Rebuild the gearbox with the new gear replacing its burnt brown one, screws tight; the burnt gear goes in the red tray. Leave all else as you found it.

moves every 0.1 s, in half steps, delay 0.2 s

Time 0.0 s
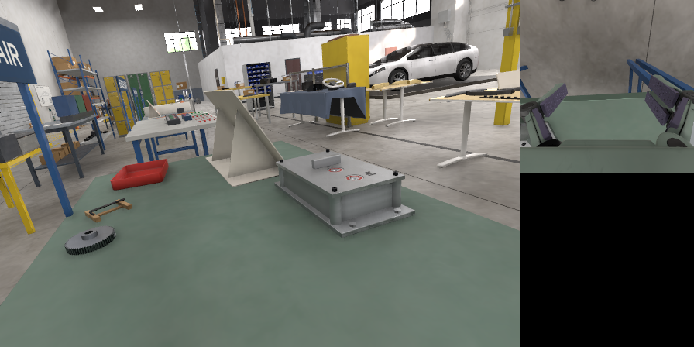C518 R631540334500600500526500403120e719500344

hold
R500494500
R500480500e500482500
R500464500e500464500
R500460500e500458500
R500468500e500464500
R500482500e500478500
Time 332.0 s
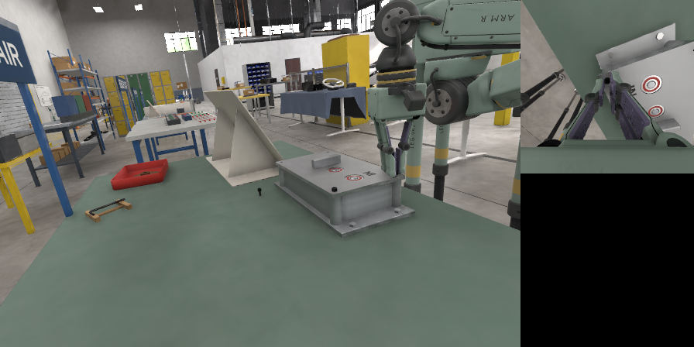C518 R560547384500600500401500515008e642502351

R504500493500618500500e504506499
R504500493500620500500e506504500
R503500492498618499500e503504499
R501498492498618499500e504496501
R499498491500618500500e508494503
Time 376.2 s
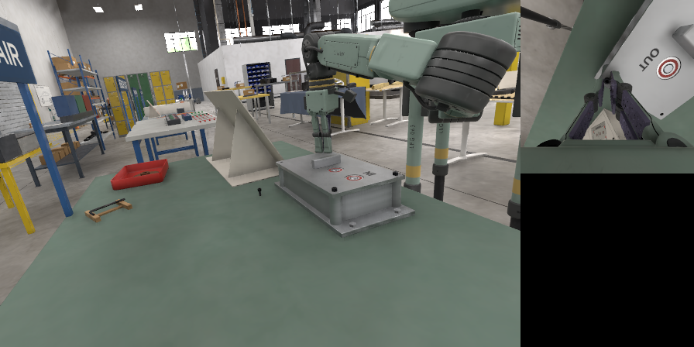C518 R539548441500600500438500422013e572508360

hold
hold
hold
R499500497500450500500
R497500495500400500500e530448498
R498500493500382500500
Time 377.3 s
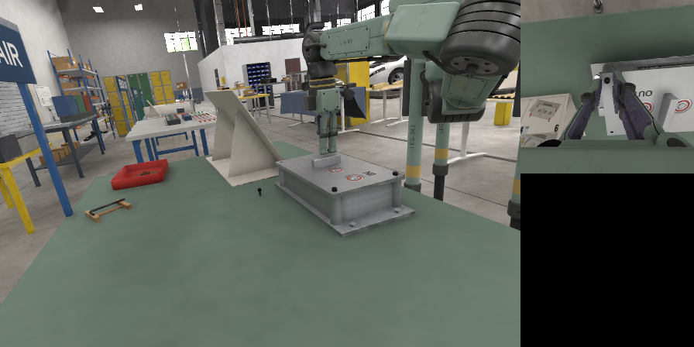C518 R538548440500600500534500406018e580495360

R506500496500382500500e507496498
R507500498500382500500e507496498
R506500500500382500500e506494500
R506500500500384500500e504496499
R506500502500380500500e502498501
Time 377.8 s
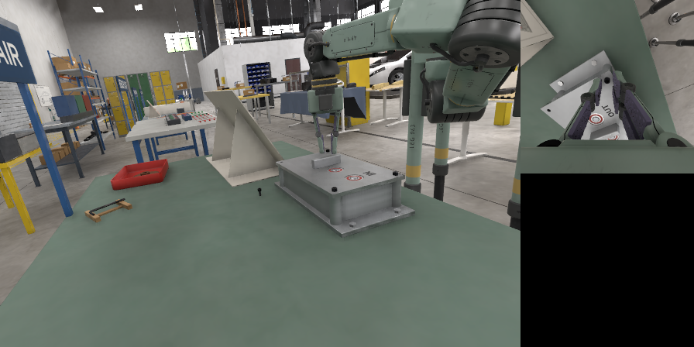C518 R540547439500600499600500491018e583493360

R505500504500382500500e498502499
R504500506500382500500e497500501
R504500506500380500500e501492503
R502500507500382500500e499494502
R500500506500384500500e492506499
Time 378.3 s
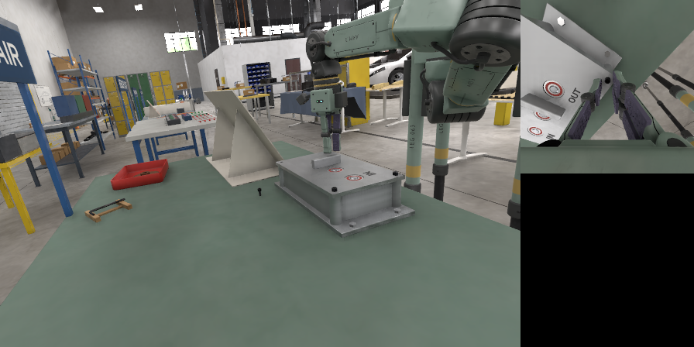C518 R541548439500600499552500586018e583492360

R498500506502382501500e487516500
R496500505500380500500e493502502
R496500505500380500500e494496504
R496498505500380500500e493502502
R494500504500382500500e497498503
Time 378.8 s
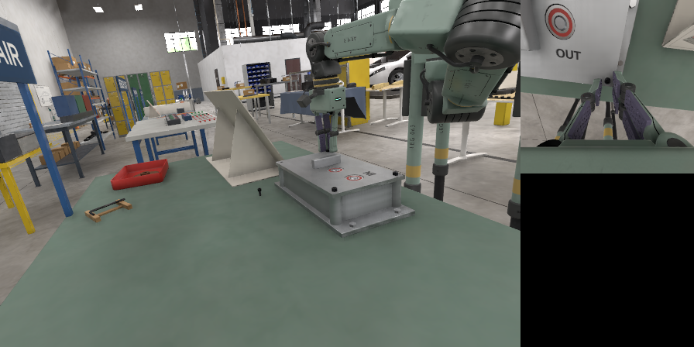C518 R541548441500600500446500584018e581492360

R495500503500390500482e503488505
R497500501500432500500
hold
hold
R500500500500500500500
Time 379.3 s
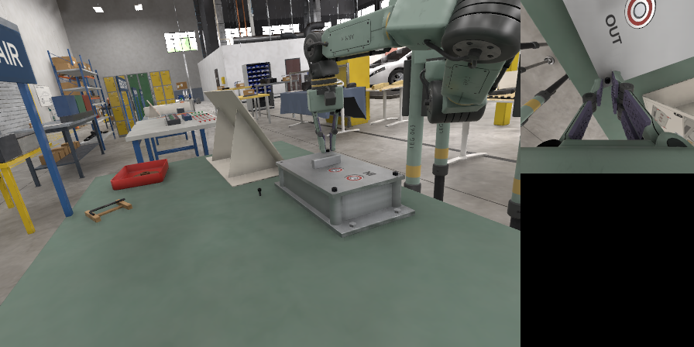C518 R540547442500600500400500502011e581490361

hold
R501500498500508500500
R503500499500546500500e485532493
R505500497500586500500
R506500496500606500500
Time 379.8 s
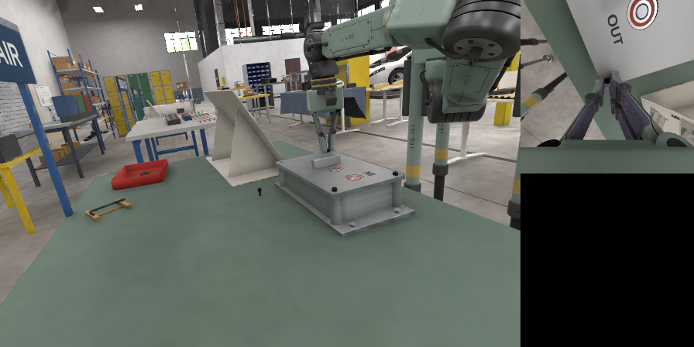C518 R540547442500600500400500503008e581490361

R506500496500608500500e473560493
R504500495500610500500e484536497
R504500495500608500500e503504497
R502500494500608500500e506502496
R503500492498610499500e505498497
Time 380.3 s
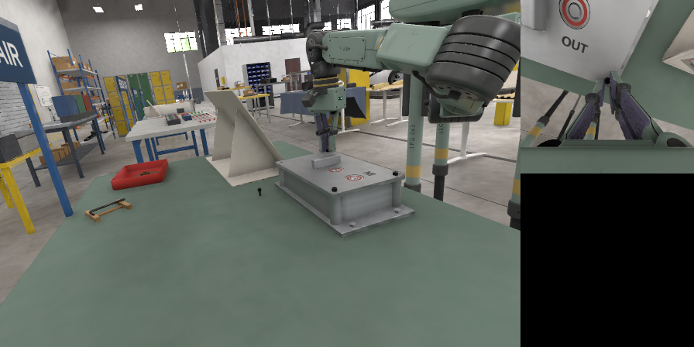C518 R541547441500600500444500583008e575503359

R500500494498608499500e509488497
R500500494500610500500e505500497
R498500493500610500500e505500497
R496500494500610500500e506492500
R496500494497610501500e500500500
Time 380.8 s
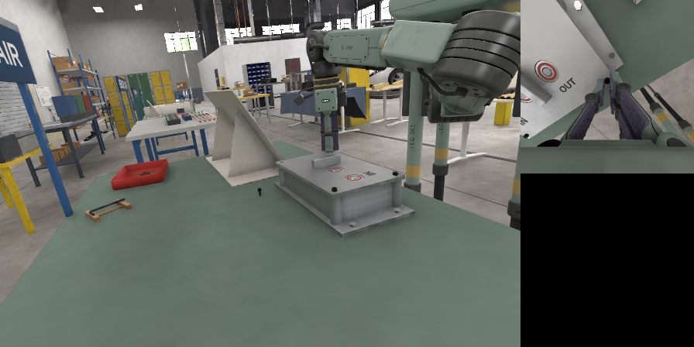C518 R541547440500600500541500591008e577503358

R495500496497610501500e500498500
R495500496500610500500e497502501
R494500498500610500500e497502501
R494500500500608500500e497498503
R494500500500608500500e495502503
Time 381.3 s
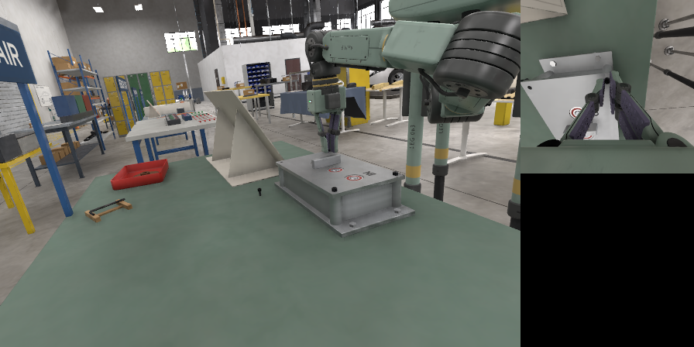C518 R540547439500600500599500511008e577503358

R495500503499612502500e497496503
R495500503499610502500e494500504
R496500505499610502500e494500504
R496500505500610500500e494498504
R498500506500608500500e492502504
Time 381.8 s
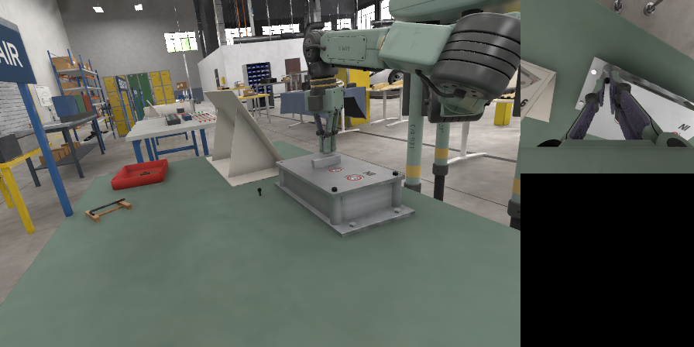C518 R539547439500600500561500421008e576503359

R499500504499600502500e502492501
R499500504499562502500e503486503
R499500502500524500500
hold
hold
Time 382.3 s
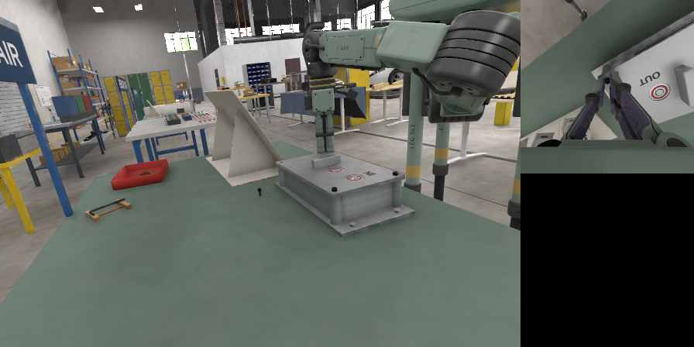C518 R538547441500600500477500403008e575502360

R499500502500548500500
R501500504500588500510
R499500504499564502500
R497500503501524503500
hold
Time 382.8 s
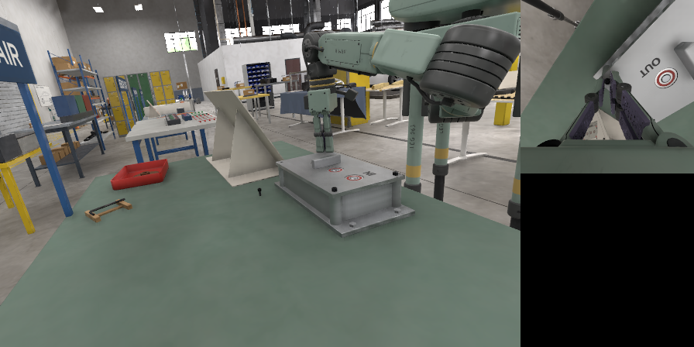C518 R539547441501600500445500417009e572507360

hold
hold
hold
hold
hold
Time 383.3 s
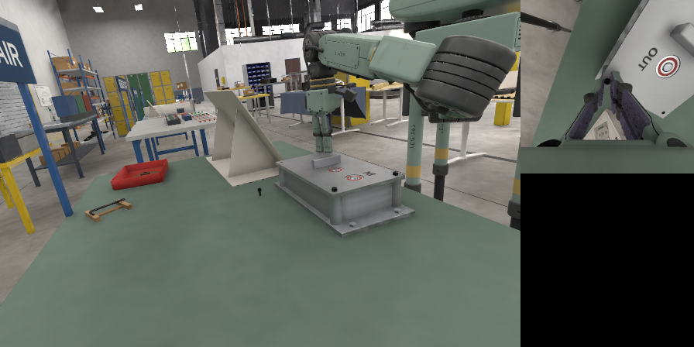C518 R539547441500600500436500423014e572509360

hold
R500476500500482500500e508472503
R495454496500462500500e513454506
R473458487500436500500e519448506
R446480478500414500500e519452506
